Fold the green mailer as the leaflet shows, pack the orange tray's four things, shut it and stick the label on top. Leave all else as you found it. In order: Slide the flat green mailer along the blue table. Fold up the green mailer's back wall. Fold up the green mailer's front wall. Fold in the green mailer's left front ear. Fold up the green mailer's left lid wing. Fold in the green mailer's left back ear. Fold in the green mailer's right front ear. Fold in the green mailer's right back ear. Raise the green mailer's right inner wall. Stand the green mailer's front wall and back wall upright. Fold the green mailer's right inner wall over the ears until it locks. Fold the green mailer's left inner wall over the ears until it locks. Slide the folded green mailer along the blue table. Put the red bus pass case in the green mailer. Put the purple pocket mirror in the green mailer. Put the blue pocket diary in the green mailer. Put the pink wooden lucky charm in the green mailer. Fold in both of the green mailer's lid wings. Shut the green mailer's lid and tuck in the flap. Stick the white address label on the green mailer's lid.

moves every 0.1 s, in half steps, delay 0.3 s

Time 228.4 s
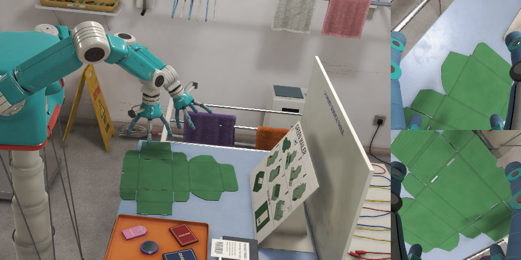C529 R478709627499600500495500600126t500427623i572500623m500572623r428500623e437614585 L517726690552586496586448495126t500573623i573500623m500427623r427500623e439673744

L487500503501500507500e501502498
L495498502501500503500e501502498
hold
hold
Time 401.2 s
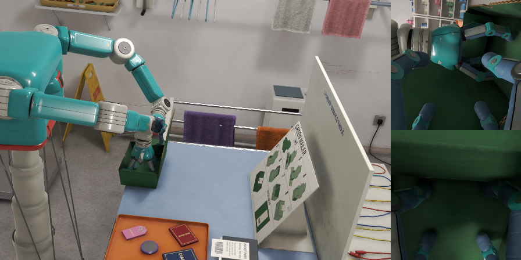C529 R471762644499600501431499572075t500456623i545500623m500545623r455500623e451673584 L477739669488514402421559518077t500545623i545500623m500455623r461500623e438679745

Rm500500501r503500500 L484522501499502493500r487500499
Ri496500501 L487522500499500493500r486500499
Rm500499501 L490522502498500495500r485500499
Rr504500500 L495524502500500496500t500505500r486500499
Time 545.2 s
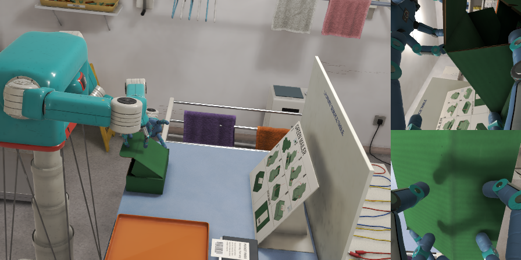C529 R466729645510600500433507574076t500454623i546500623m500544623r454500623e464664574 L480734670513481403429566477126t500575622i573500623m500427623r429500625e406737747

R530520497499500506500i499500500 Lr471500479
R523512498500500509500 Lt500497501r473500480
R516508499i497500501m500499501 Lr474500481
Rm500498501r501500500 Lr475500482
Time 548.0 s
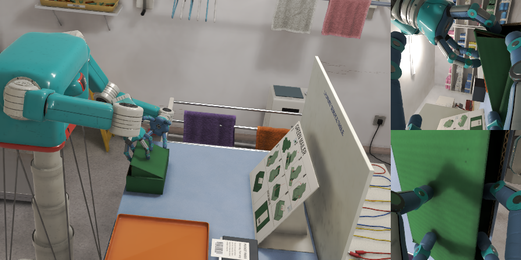C529 R470742645534594499437523574070t500459623i543500623m500543623r457500623e464670577 L482734674486481403424565499126t500573623i573500623m500427623r431500626e422732748

R498500499499500511500
R491502500500500518500 Lr468500477
R487504500500500527500 Lt500496500i496500500m500504500r485500489
R489508499501500534500 L501514498t500488500i488500500m500512500r504500496
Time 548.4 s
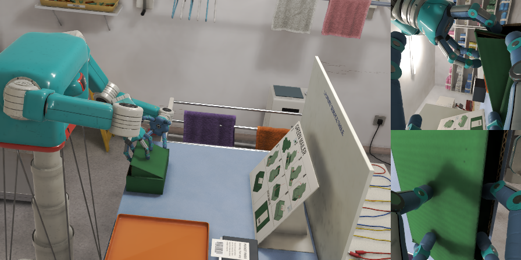C529 R470742645531595499436522574071t500459623i543500623m500543623r456500623e464670577 L482734674485481403424565499126t500573623i573500623m500427623r430500625e422732748

R492514498502500535500t500498500i501500500m500501500r502500500 L501510498t500488500m500512500r507500497
R494516499502500528500i501500500m500501500 L497496501t500490500i489500500m500511500r508500499
R494518499501500521500 L496480507t500493500i490500500m500511500r511500500
R496516498500500513500 L498468517t500494500i489500500m500511500r512500500
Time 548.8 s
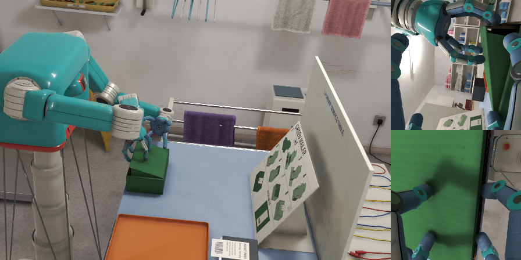C529 R467743645513599500433509574072t500458623i543500623m500543623r454500623e464672574 L482735674486482403424564499117t500565624i565500624m500435624r436500624e422732747

R498514499t500498500i502500500m500502500r501500500 L499466529t500495500i489500500m500511500r512500500
R498512499 L501468538t500494500i489500500m500511500r511500500
R498510499i501500500m500501500r502500500 L502472546t500493500i489500500m500511500r512500500
L501480538t500492500i489500500m500512500r512500500
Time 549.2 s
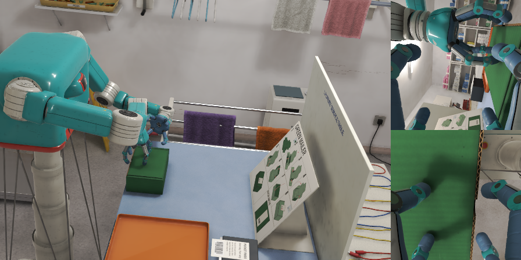C529 R466746645501600501433500574075t500456623i544500623m500544623r453500623e463675574 L482731676486483403422563500094t500556624i553500624m500448624r448500623e421731751

R499510497r502500501 L501488525t500492500i488500500m500512500r512500500
L501494512t500492500i488500500m500512500r512500500
Lt500491500i487500500m500513500r512500500
Rt500498500 Lt500488500i487500500m500513500r513500500
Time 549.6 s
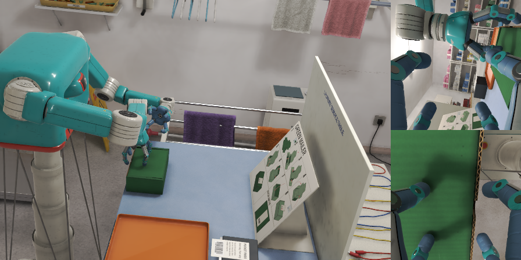C529 R466747645502600501433501574077t500455623i545500623m500545623r453500622e463675574 L482726684486483403422563500074t500548624i541500624m500460624r461500623e420729756

Rr503500501 Lt500488500i494500500m500506500r506500500
Lt500487499i493500499m500506499r506500499
Rr503500502 Li497500499m500503499r502500499
Lt500491497i483500494m500517494r516500494
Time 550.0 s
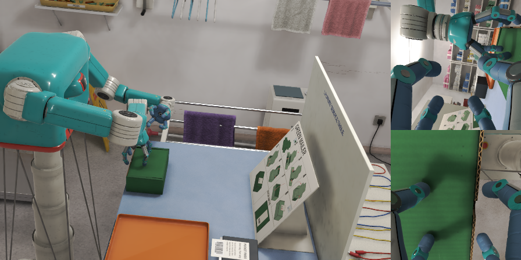C529 R466747645502600501433501574077t500455623i545500623m500545623r453500622e463675574 L482726685486483403422563500048t500536624i527500624m500474624r474500624e421728756

Rt500498501 L503498499t500497500i498500500m500502500r502500500
Rr503500502 Lt500493498i490500496m500510496r510500497
Lt500481491i478500486m500522486r522500487
Rr503500501 Lt500499500i501500500m500498500r499500500
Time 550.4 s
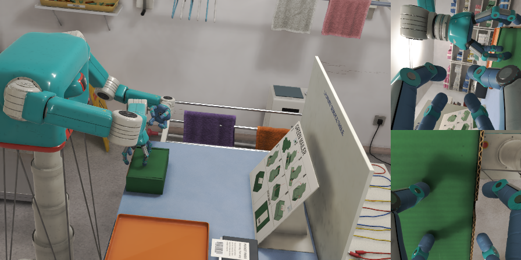C529 R466747645502600501433500574078t500454623i545500623m500545623r454500623e463675574 L482726685486483403422563500028t500524622i518500621m500483621r482500621e421728756

Lt500504503i510500505m500489505r490500504
R499506497t500493500i505500500m500505500r498500501 L500500500504502497500
R499498497t500492500r497500501 L500500500507508490500i509500504m500491504
R502484492496498504500t500492500r496500501 L501498498514516480500i504500501e531486500
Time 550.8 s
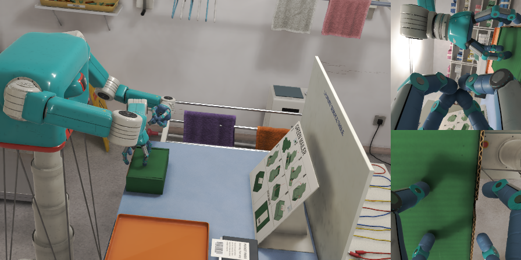C529 R466747645502600501433500574078t500454623i545500623m500545623r454500623e463675574 L483726685486483403422563500010t500514619i509500618m500491618r491500618e421728756

R507466481493494501500t500499500r496500500e504470493 L500498496523524469500
R515454461488488492500t500502500e504452479 L501498494529528461500
R526458435483480485500r499500499 L501498494533532456500
R534464412476472481500t500510500i492500500m500492500r506500499 L499500493534534455500
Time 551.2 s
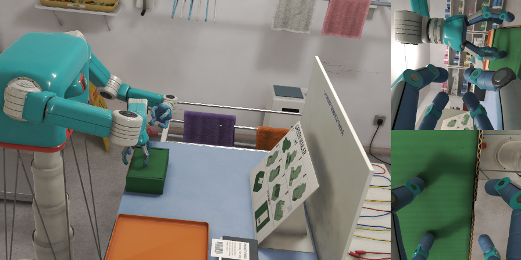C529 R466745644501600499432501574090t500447624i550500623m500550623r451500624e464672573 L483727685476492403430570512029t500522623i521500623m500479623r479500623e427725756

R538466398473468477500t500512500i488500500m500488500r510500499 L500500491534534455500
R540468395472466477500i488500500r511500500 L500500491533532456500
R541470393472466477500t500510500i488500500m500488500r512500500 L499498493533534456500
R539470392472468477500t500512500i488500500m500488500r512500500 L497498492534534455500
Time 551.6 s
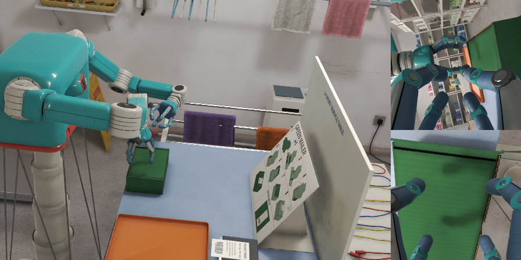C529 R473737628514598487422519560081t500453624i547500623m500547623r452500623e463661564 L482728683457526413461581543029t500522623i522500623m500479623r479500623e440715757

R539470392472468475500t500512500i488500500m500488500r512500500 L498498490534534455500
R541474393471466474500t500505499i494500499m500494499r506500499 L497498492533532456500
R541482393470466476500t500516494i478500492m500477492r523500492e465470440 L497500492532532455500e530470486
R543494394472468477500t500503499i497500499m500497499r504500499e465480442 L496500489533534456500
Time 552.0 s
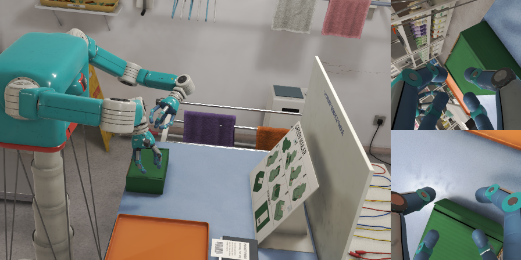C529 R483730605536590474416543533053t500467624i533500623m500533623r465500623e458652551 L482729682453561436502573568029t500522623i522500623m500479623r479500623e449706756

R544508395472468475500t500515494i481500492m500481492r519500492 L495500488534534455500
R544520395472466475500t500496502i507500503m500507503r494500503 L496500489534534455500e532450489
R544524395472466477500t500496502i506500503 L496500491533532456500e530450489
R548526392470466476500 L495500493530530459500
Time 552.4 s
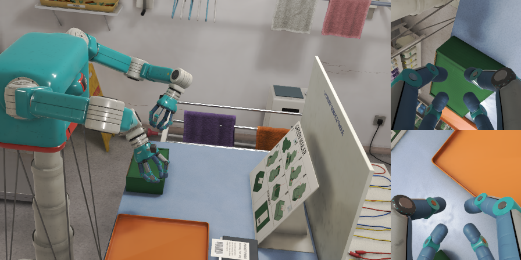C529 R493728582558575468422562501028t500478621i520500620m500520620r479500620e451648537 L482730680465587465542547578029t500522623i522500623m500479623r479500623e455699752

R547526394472466475500r495500502 L495500493524526465500
R547526394472466475500e453540447 L496500494520520474500e518470487
R546526396472466475500e455546452 L497498496512510486500
R551526405472466477500e467548468 L498498499e507480499
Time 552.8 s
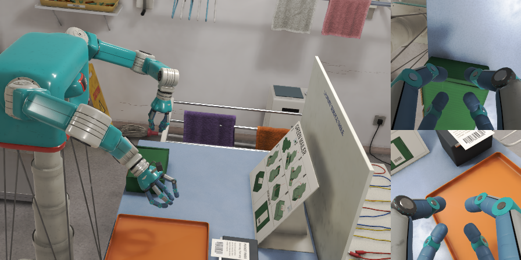C529 R504733559578556472437572469036t500475623i524500623m500524623r475500622e442652526 L482732679491599492569512572029t500522623i522500623m500479623r479500623e461690749

R556526421473466477500e487550487 Le504488502
R554524447479472480500 L499498502500500500500
R543520473485480486500
R527508491491488491500
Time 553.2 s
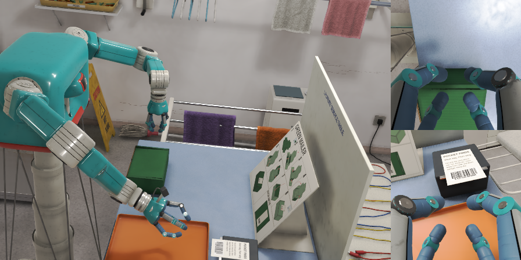C529 R516739538592536483461572442038t500474623i525500623m500526623r475500623e435662518 L482732678500600500574500567029t500522623i522500623m500479623r479500623e463686748

R512500499
hold
hold
hold
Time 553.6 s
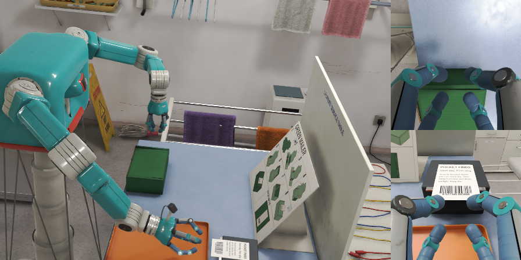C529 R524743532596526493476568431038t500474623i525500623m500526623r474500623e437668520 L482732679500600500574500567029t500522623i522500623m500479623r479500623e463686748

hold
hold
R498494499 L496496500
hold
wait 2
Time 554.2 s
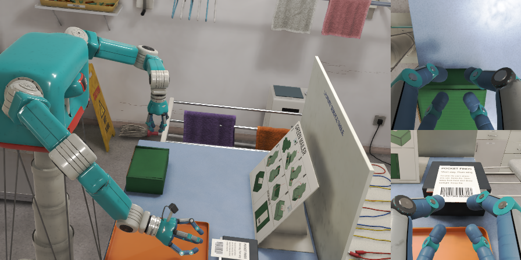C529 R524743532596526493476568431038t500474623i525500623m500526623r474500623e437668520 L482732679500600500574500567029t500522623i522500623m500479623r479500623e463686748

R504502500
R512506499
R521510497
R530510497
R535508498
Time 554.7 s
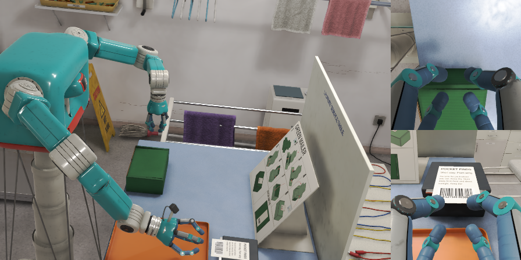C529 R526744532596526493476569431038t500474623i525500623m500526623r474500623e437669521 L482732679500600500574500567029t500522623i522500623m500479623r479500623e463686748

R535504498t500503500i496500500m500497500r503500500
R529500497t500504500m500496500r504500500
R523498498t500504500i495500500r504500500
R514498498t500504500i495500500m500496500r504500500
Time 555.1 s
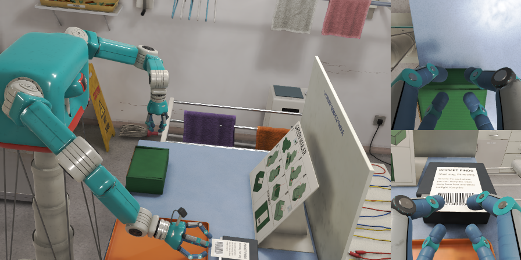C529 R533746531596526493476568431037t500475623i525500623m500525623r475500623e441673524 L482732679500600500574500567029t500522623i522500623m500479623r479500623e463686748

Rt500504500i495500500m500496500r504500500
R501496498t500504500i495500500m500496500r504500500
Rt500504500i495500500m500496500r505500500
Rt500504500i495500500m500496500r505500500
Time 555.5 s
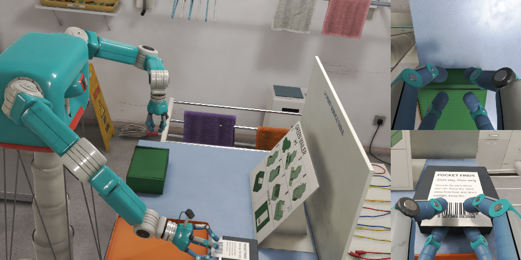C529 R537747531596526493476569431027t500480623i519500623m500521623r479500623e442675526 L482732679500600500574500567029t500522623i522500623m500479623r479500623e463686748

Rt500504500i495500500m500496500r505500500
Rt500504500i495500500m500495500r505500500
Rt500504500i495500500m500495500r505500500
Rt500504500i495500500m500495500r505500500
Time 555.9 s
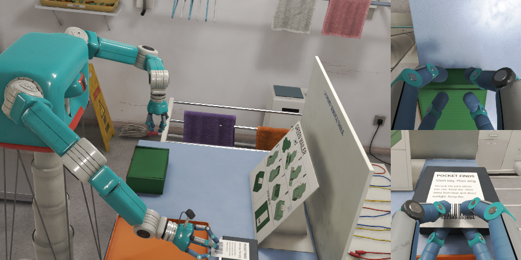C529 R537746531596526493476569431018t500485623i514500623m500517623r484500623e442675526 L482732679500600500574500567029t500522623i522500623m500479623r479500623e463686748

Rt500504500i495500500m500495500r505500500
Rt500504500i494500500m500495500r505500500
Rt500504500i494500500m500495500r505500500
Rt500504500i499500499m500494499r506500499
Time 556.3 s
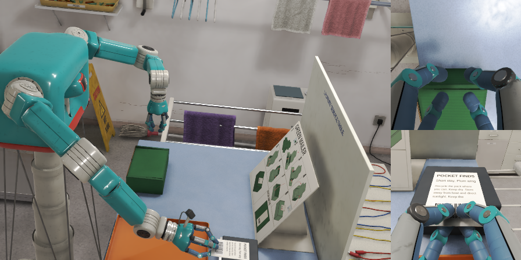C529 R537746531596526493476569431009t500489623i509500624m500511623r490500623e442675526 L482732679500600500574500567029t500522623i522500623m500479623r479500623e463686748

Rt500505500m500498499r502500499
Rt500503498i493500496m500495497r505500497
Rt500507495i484500492m500488493r513500493
Rt500512491i478500487m500481488r520500487
Rt500513491i477500485m500480487r521500486
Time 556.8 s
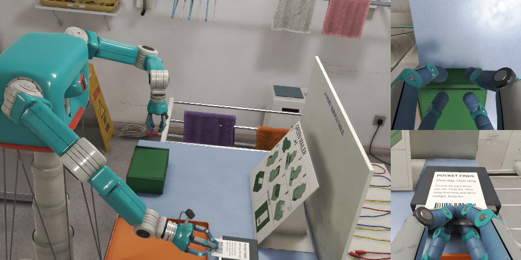C529 R537746531596526493476568431003t500492624i508500624m500509624r492500624e442675526 L482732679500600500574500567029t500522623i522500623m500479623r479500623e463686748

hold
Rt500512493i477500485
R497500501
R496502500t500508496i483500490m500487493r514500492
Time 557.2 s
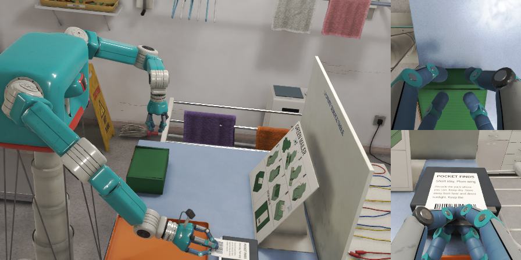C529 R537746531596526493476569431000t500493622i506500624m500507623r493500623e442675526 L482732679500600500574500567029t500522623i522500623m500479623r479500623e463686748

hold
Rt500510494i480500488m500485491r516500490
Rt500511493i478500486m500483489r518500489
Rt500512492i477500484m500481487r520500487
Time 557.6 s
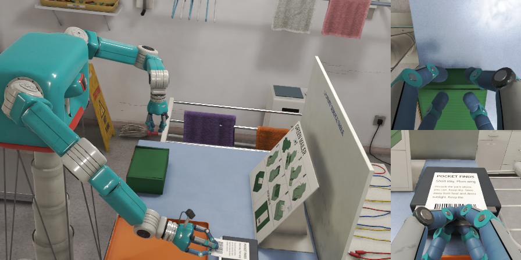C529 R537746531596526493476568431001t500493623i506500624m500507623r493500623e442675526 L482732679500600500574500567029t500522623i522500623m500479623r479500623e463686748

R496496500
R496490500i476500484m500481488
R493484501r519500487
R488474501i477500484
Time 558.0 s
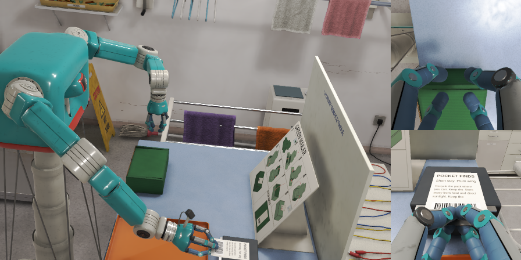C529 R537746531596526493476568431000t500494622i506500624m500507623r493500623e442675526 L482732679500600500574500567029t500522623i522500623m500479623r479500623e463686748

R481466502m500482488
R477460502t500508495i482500489m500487493r513500492e491460487
R470458503e485460481
R462456503e476458477 Le500502500
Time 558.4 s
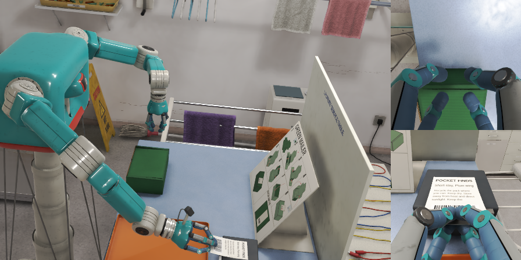C529 R535742531596526493476568431000t500494622i506500624m500507623r494500623e440670524 L482732679500600500574500567029t500522623i522500623m500479623r479500623e463686748

R462460503e473464477 Le500500500
R470464503
R481478502i482500488
R493490501
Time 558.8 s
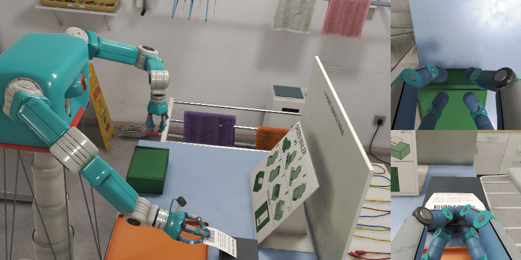C529 R528734532596526493476568431001t500493622i506500624m500507623r493500623e436661519 L482732679500600500574500567029t500522623i522500623m500479623r479500623e463685748

R497496501
hold
Ri481500488
Rm499487492
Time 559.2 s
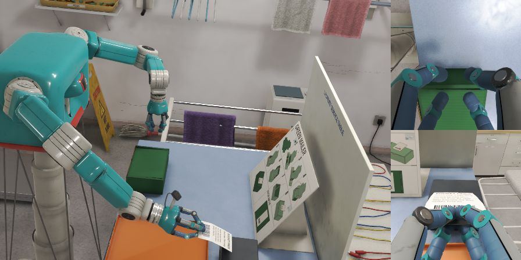C529 R526731532596526493476568431001t500493622i506500624m500507623r493500623e434659518 L482732679500600500574500567029t500522623i522500623m500479623r479500623e463685748

Rm499487492
R500496500m499487492
Rm499487493r513500493
Rm499487493
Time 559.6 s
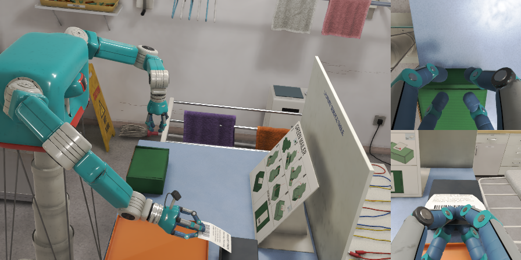C529 R526731532596526493476568431001t500493622i506500624m500507623r493500623e434659518 L482732679500600500574500567029t500522623i522500623m500479623r479500623e463685748

Rm499487493
Rm499487492
R496496503m499487492
R492498516m499487492
R484498532m499488492
R473498562i481500487m499488493
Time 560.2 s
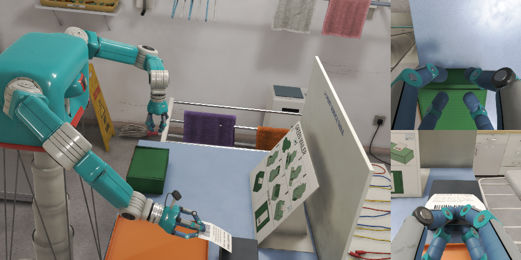C529 R526731532596526493476568431001t500493622i506500624m500507623r493500624e434659518 L482732679500600500574500567029t500522623i522500623m500479623r479500623e463685748

R463498587m499488493
R457498602m499488493
R456498605m499488493e534510531
R455498607m499488493e538514535
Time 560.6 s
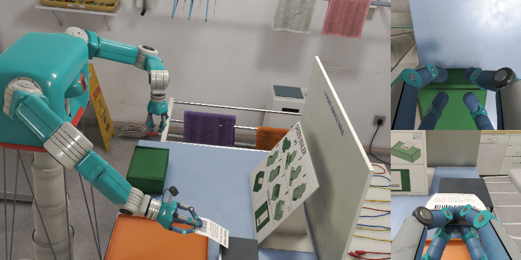C529 R522731541596526493476568431001t500493622i506500624m500507623r493500624e436659519 L482732679500600500574500567029t500522623i522500623m500479623r479500623e463685748

R453498606m499488493e542518541
R453500606501498498500m499488493
R455500607i480500487m498488493
R455500607m498488493
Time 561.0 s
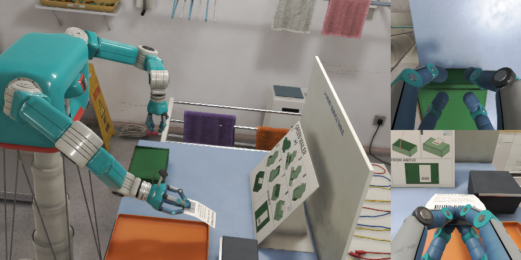C529 R512731564596527493476568431001t500493622i506500624m500507623r493500624e444662526 L482732679500600500574500567029t500522623i522500623m500479623r479500623e463685748

R454498609m498488493 L498498499
R452498608m498488493 L500498496
R453500606m498488493 L502498487
R452500603500498500500m498488493e532544588 L505498473
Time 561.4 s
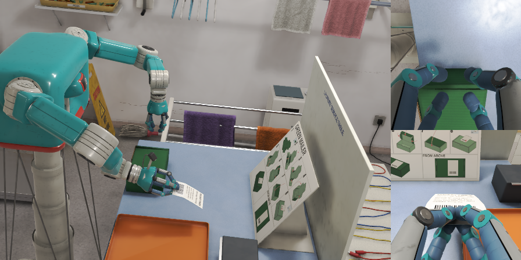C529 R502732587596526494477568431001t500493622i506500624m500507623r493500624e452670538 L482732679500600500574500567029t500522623i522500623m500479623r479500623e463685748

R449498604m498488494 L508500462
R444498602m498488494 L509500455
R440498595m498488493e503558587 L511500452
R442500583500498500500m498488493e473600545 L509500455
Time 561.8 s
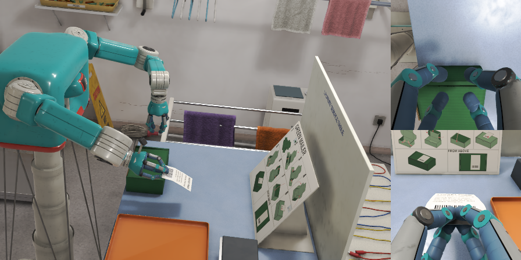C529 R492732610596526494477568430001t500493622i506500624m500507623r493500624e459680557 L483732674500600500574500567029t500522623i522500623m500479623r479500623e465686743

R450502562m498488493e439638505 L507498463
R456502547t500510494i478501485m498486492r515501491e426636500 L506498465
R458504544t500511493i476501483m498484490r517501489e433604518 L506498465
R460508538t500510494i478501485m498486492r515501491e446574527 L506500470
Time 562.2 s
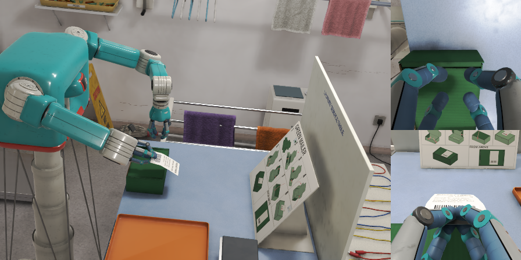C529 R480732629596527495478568430001t500493622i506500624m500507623r493500624e454700568 L485733665500600500574500567029t500522623i522500623m500479623r479500623e467686734

R470510523t500508495i480501486m498488493r512501493e462546517 L504500479
R482510509i480501486m497488493r512501493e475528505 L501498489
Ri480501486m497488493r512501493e487512500
Ri480501486m497488493r512501493
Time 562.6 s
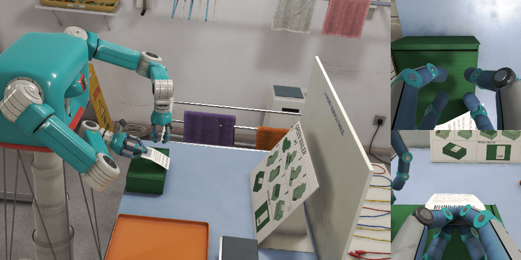C529 R472734637596527495478568430000t500493622i506500624m500507623r493500623e442718571 L487733658500600500574500567029t500522623i522500623m500479623r479500623e468686727

R498498499i480501486m497489493r512501493
Ri480501486m497489493r512501493
Ri480501486m497489493r512501493
Ri480501487m497489494r512501493
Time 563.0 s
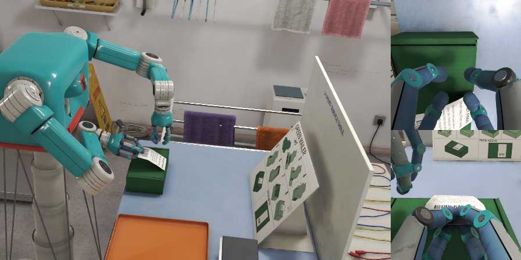C529 R471735638596526495478568430001t500493622i506500624m500507623r493500623e440719571 L487733657500600500574500567029t500522623i522500623m500479623r479500623e468686727

R497500501m497489494r512501493 L497498496
R496504500m497489494r512501493e489512499 L497502487
R494510499i480501486m497489494r512501493e481518497 L497504474
R489516499499500502500i480501486m497489494r512501493e478520495 L498506459
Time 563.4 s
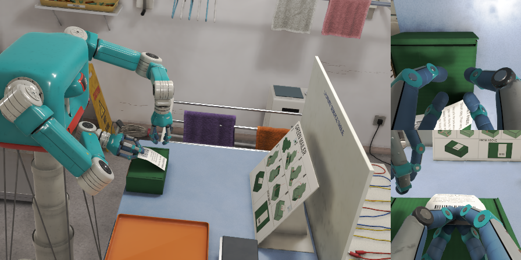C529 R471735638596526495478568430001t500493622i506500624m500507623r493500623e440719571 L487733657500600500574500567029t500522623i522500623m500479623r479500623e468686727

R489520499i480501486m497489494r512501493e478520495 L497508449
R489520499500500504500i480501487m497489494r512501493e475520496 L498512443
R491518500501500507500i480501487m497489494r512501493e476520495 L497514445
R491514500i480501487m497489494r512501493e478518495 L495518453
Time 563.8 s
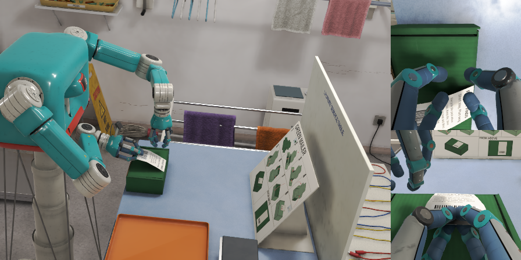C529 R469738638596527495477568430001t500493622i506500624m500507623r493500623e436723570 L487735651500600500574500567029t500522623i522500623m500479623r479500623e469686719

R493510501501500503500m497489494r512501493e479516496 L492522462
R495504502499500502500i480501487m497489494r512501493e481514497 L491526473
Ri480501487m497489494r512501493e486510497 L490528484
Ri480501487m496489494r513501493 L491526491
